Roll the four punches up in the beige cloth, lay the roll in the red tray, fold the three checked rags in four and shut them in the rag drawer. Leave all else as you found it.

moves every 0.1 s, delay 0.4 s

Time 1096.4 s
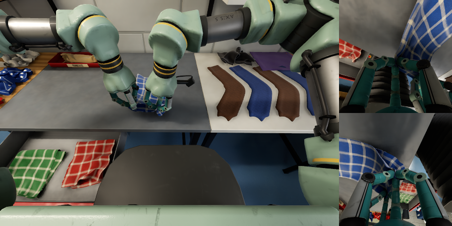C553 R490585324481598503468497405003t500489644i508503642m492505642e571520317 L466585326511599498543497590004t500511643i508496642m492495642e394524302 E500552

R501467509500497499500 L499467508499491499500
R501467510 L499467508498489498500
R501467510500497500500 L499467508498488499500
R501467510500497500500 L500467508498488499500
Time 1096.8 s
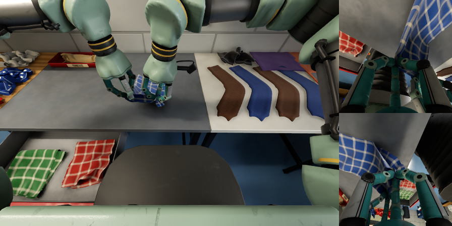C553 R490575326482598503469497405003t500489644i508503642m492505642e570514314 L466574328514599497538497592004t500511643i508496642m492495642e394519300 E500552

R502466510 L500467508499488499500
R502466509500498499500 L500467508499488499500
R501466508501498499500 L499467507499489500500
R501467507501498499500 L499466506499490500500
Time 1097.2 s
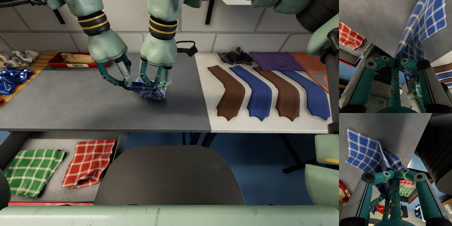C553 R490564330482598502472497404003t500489644i508503642m492505642e569509312 L465564331516599497526499597004t500511643i508496642m492494642e395515299 E500552

R501467506500498500500 L499466505499492500500i475513480
R501467506 L500466505499492500500
R501466506500499500500 L500467505499492500500
R501467506 L500467505499492501500
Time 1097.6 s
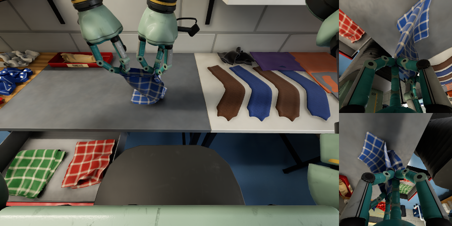C551 R491550336483599502474498404003t500489644i508503642m492505642e567500311 L466550337517598497514500599004t500511643i508496642m492494642e398506301 E500552

R501466505501499500500 L499467504499493501500
R501466505 L499466504499493500500
R501466504500498500500 L500466503499493500500
R501466504 L500466503500493500500
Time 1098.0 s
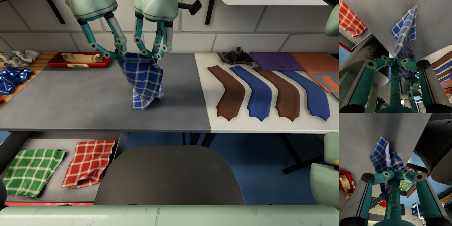C553 R490543335483598502476497403003t500489644i508503642m492505642e563498306 L465543336518598498504501600004t500511643i508496642m492494642e401504296 E500552

R501466504 L500466503500494501500
R501466504 L500465503500494501500
R501466503 L500465503499494501500
R500468503 L500467502499494501500
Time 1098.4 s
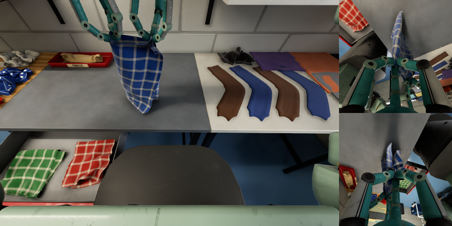C553 R489532337483598501477497403003t500489644i508503642m492505642e559493302 L464532337518598498497503600004t500511643i508496642m492494642e405498294 E500552

R501477502501499500500 L500476501
R501487501
hold
hold
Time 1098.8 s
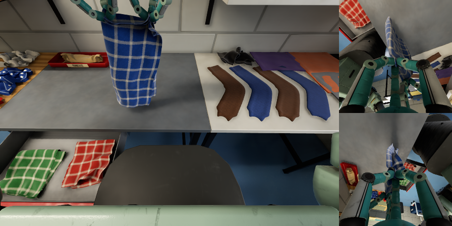C553 R489521338483598501478497403003t500489644i508503642m492505642e552488298 L464521338517598498490504599004t500511643i508496642m492494642e411491291 E500552

hold
hold
hold
hold
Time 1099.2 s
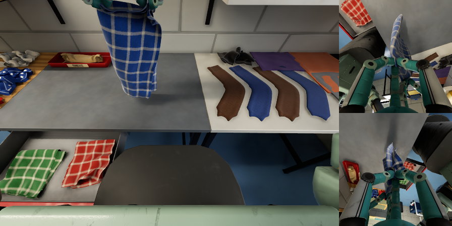C553 R489518339482598501479497402003t500489644i508503642m492505642e550487297 L464518339517599498488504599004t500511643i508496642m492494642e413489291 E500552

hold
hold
hold
hold
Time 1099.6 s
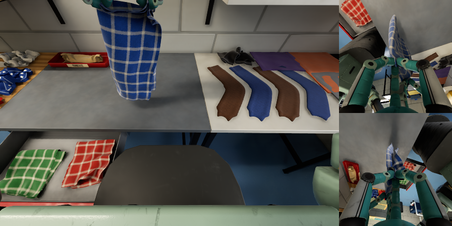C553 R489518339482598501479497402003t500489644i508503642m492505642e550487297 L464518339517599498488504599004t500511643i508496642m492494642e413489291 E500552

hold
hold
hold
hold
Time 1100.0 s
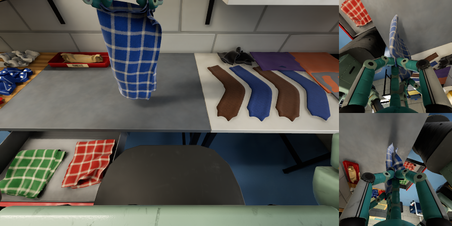C553 R489518339482598501479497402003t500489644i508503642m492505642e550487297 L464518339517599498488504599004t500511643i508496642m492494642e413489291 E500552

hold
hold
hold
hold
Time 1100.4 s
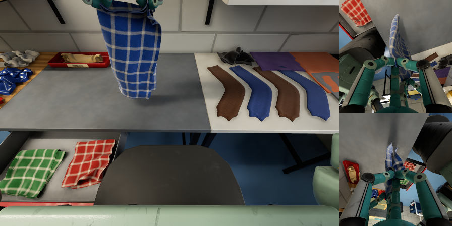C553 R489518339482598501479497402003t500489644i508503642m492505642e550487297 L464518339517599498488504599004t500511643i508496642m492494642e413489291 E500552

hold
hold
hold
hold
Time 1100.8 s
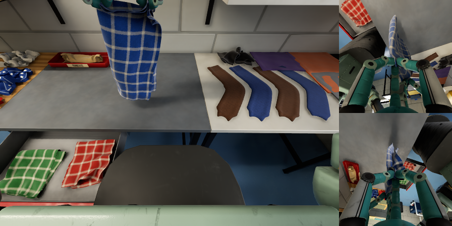C553 R489518339482598501479497402003t500489644i508503642m492505642e550487297 L464518339517599498488504599004t500511643i508496642m492494642e413489291 E500552

hold
hold
hold
B495501500
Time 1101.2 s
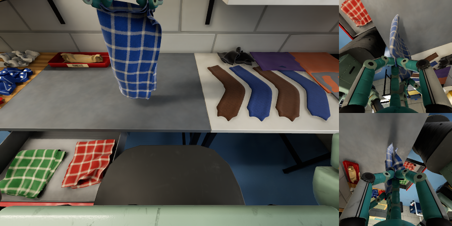C553 R489518339483598501479497402003t500489644i508503642m492505642e550487297 L464518339517599498488504599004t500511643i508496642m492494642e413489291 E500552

B483502500
R501498496 B469503500
B456504500
B447506500
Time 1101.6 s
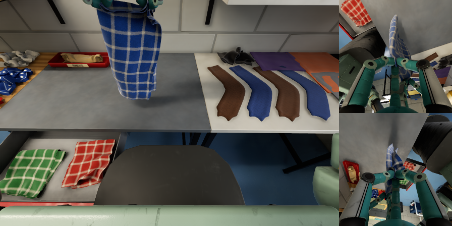C553 R489518339482598501479497402003t500489644i508503642m492505642e550487296 L464518339517599498488504599004t500511643i508496642m492494642e413489290 E500552

B440507500
B438507500
B439507500
B444506500
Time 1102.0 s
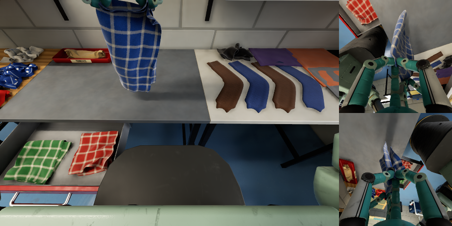C552 R488516333482598501479498402003t500489644i508503642m492505642e550485291 L463516332517599498488504599004t500511643i508496642m492494642e412487284 E500552

B452505500
B463504500
B475503500
hold
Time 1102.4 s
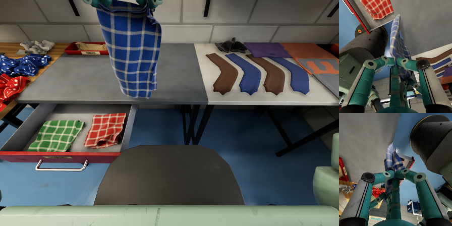C552 R486518336483598502477498403003t500489644i508503642m492505642e547488294 L461518336517599498490504599004t500511643i508496642m492494642e410490290 E500552

B499505500
B502513500
B502524500
B503534501
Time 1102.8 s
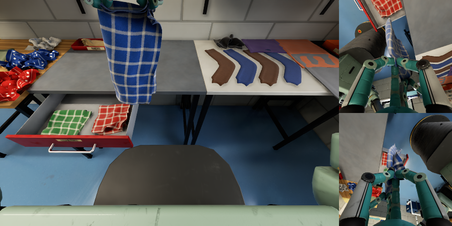C551 R487515338483598502479498402003t500489644i508503642m492505642e548485298 L462515338517598499488503599004t500511643i508496642m492494642e412487291 E500552

B504543501
B504550500
B504556500
B505561500
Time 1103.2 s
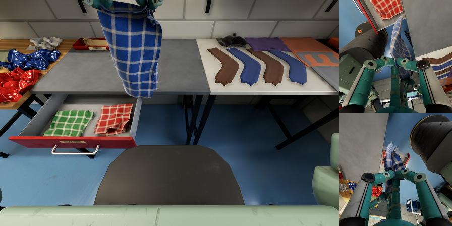C552 R484516340482598501479497402003t500489644i508503642m492505642e544485298 L459516339516599498488504599004t500511643i508496642m492494642e407488291 E500552

B506565500
B506567501
B505567501
B505566501
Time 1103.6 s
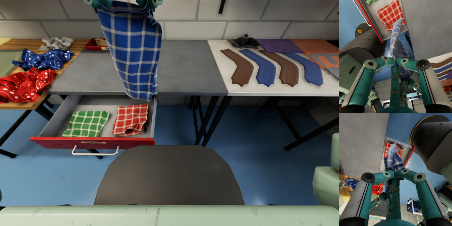C551 R480516342482598501479498402003t500489644i508503642m492505642e541485301 L455516342517599498488504599004t500511643i508496642m492494642e404487294 E500552

B505563500
B505559500
B505554500
B504547501
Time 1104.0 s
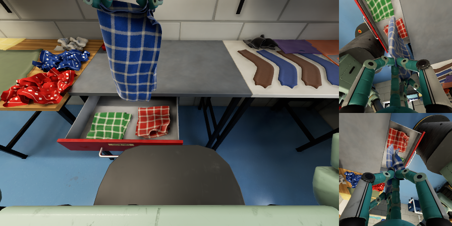C552 R480517341483598501480498402003t500489644i508503642m492505642e542486300 L455517340517598498487504599004t500511643i508496642m492494642e405488291 E500552

B503538501
B502529500
B502520500
B501510500
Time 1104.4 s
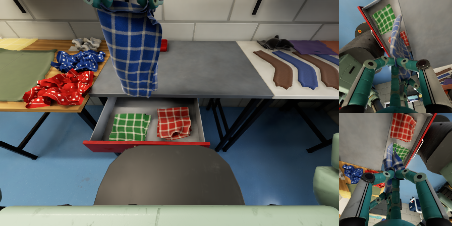C552 R485517341483598501479498402003t500489644i508503642m492505642e547486299 L460517341517598498488504599004t500511643i508496642m492494642e410488292 E500552

hold
hold
hold
hold
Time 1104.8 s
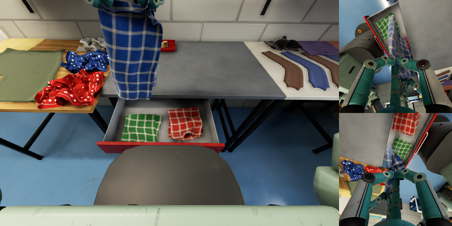C552 R485519342483598501479498402003t500489644i508503642m492505642e548487301 L460518342517598498487504599004t500511643i508496642m492494642e411490293 E500552

hold
hold
hold
hold
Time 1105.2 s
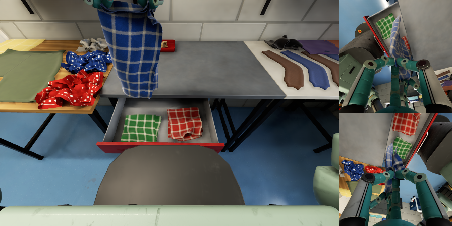C552 R485519342482598501479498402003t500489644i508503642m492505642e546488301 L460518341517599498487504599004t500511643i508496642m492494642e409490293 E500552

R502499498
hold
hold
hold
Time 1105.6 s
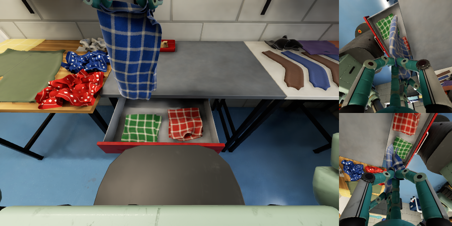C552 R485519342483598501479498402003t500489644i508503642m492505642e547488301 L460519342517599498487504599004t500511643i508496642m492494642e410490293 E500552

hold
hold
hold
hold
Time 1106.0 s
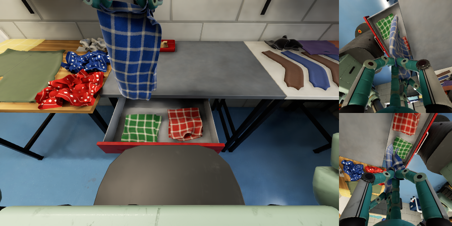C552 R485519342483598501479498402003t500489644i508503642m492505642e547488301 L460519342517599498487504599004t500511643i508496642m492494642e410490293 E500552

hold
hold
hold
hold
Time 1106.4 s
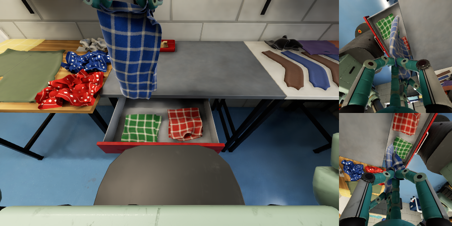C552 R485519342483598501479498402003t500489644i508503642m492505642e547488301 L460519342517599498487504599004t500511643i508496642m492494642e410490293 E500552

hold
hold
hold
hold
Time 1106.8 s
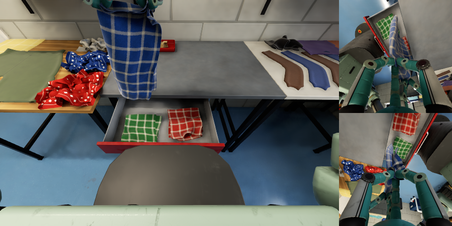C552 R485519342483598501479498402003t500489644i508503642m492505642e547488301 L460519342517599498487504599004t500511643i508496642m492494642e410490293 E500552

hold
hold
hold
hold
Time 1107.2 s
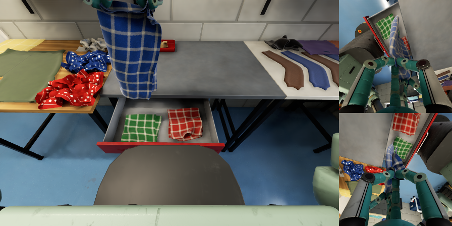C552 R485519342483598501479498402003t500489644i508503642m492505642e547488301 L460519342517599498487504599004t500511643i508496642m492494642e410490293 E500552

hold
R499501494499500500500 L499502494499500500500
R496503489 L496506489
R494505485498500500500 L494508485498500500500
R494506483498500500500 L493509484
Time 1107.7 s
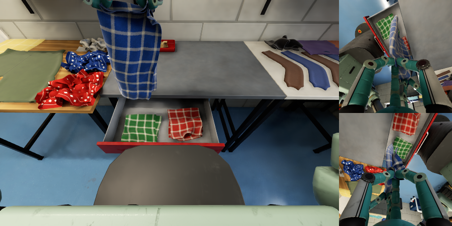C552 R485519342483598501479498402003t500489644i508503642m492505642e547488301 L460518342517599498487504599004t500511643i508496642m492494642e410490293 E500552

R494506483498500500500 L494509484498501500500
R495507483498500500500 L495510484498501500500
R496508483498500500500 L495510484
R496508483498500500500 L496510484498500500500
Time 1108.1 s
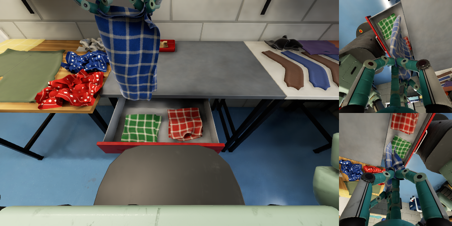C552 R483520338483598500479496402003t500489644i508503642m492505642e548488301 L458521338517598497487505599004t500511643i508496642m492494642e405491292 E500552

R497508483 L496510485
R498508483 L497511484
R499508483 L498511484
R500509483 L499511484499500501500
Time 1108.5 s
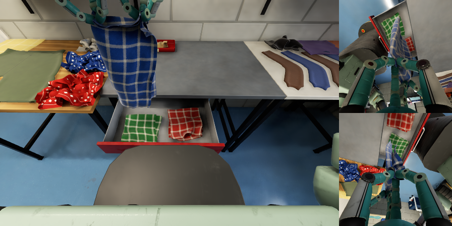C552 R481523333483598498479494402003t500489644i508503642m492505642e549488301 L457525333517598495488507599004t500511643i508496642m492494642e400494291 E500552

R500509483 L500511483
R501510483 L500511483
R501510482 L500511482500500500500
R501511482499500500500 L500511482
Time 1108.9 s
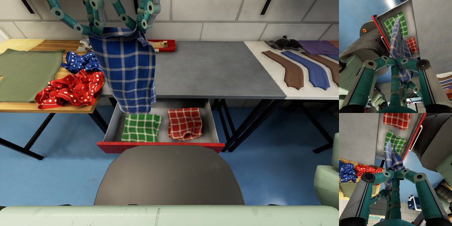C552 R480526328483598497479493402003t500489644i508503642m492505642e552489302 L456529328517598494488508599004t500511643i508496642m492494642e396496290 E500552

R501511481 L501511481
R501512482 L501511482
R502512483 L501512483
R502512484 L501512484
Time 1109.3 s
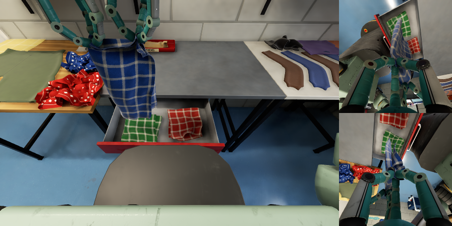C552 R480530323483598497479493402003t500489644i508503642m492505642e555490303 L455533323517598494488509599004t500511643i508496642m492494642e392499289 E500552

R502513486 L501513485
R502514487 L501513487
R502514490 L501514490
R501514492 L501514492
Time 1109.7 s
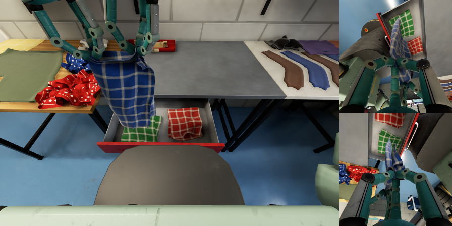C552 R480534317483598496479493402003t500489644i508503642m492505642e557491304 L455537318517598494488508599004t500511643i508496642m492494642e388502288 E500552

R501515494 L501515494
R501516495 L501515495
R502517496 L501517497
R501518497 L500518497
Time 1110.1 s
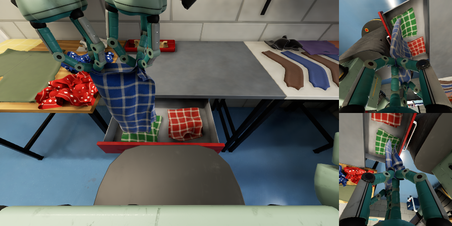C552 R480539314483598496479493403003t500489644i508503642m492505642e559493306 L456542314517598494488509599004t500511643i508496642m492494642e386505288 E500552

R502519498 L500519498
R501518498 L500518498
R502513498 L501513498
hold
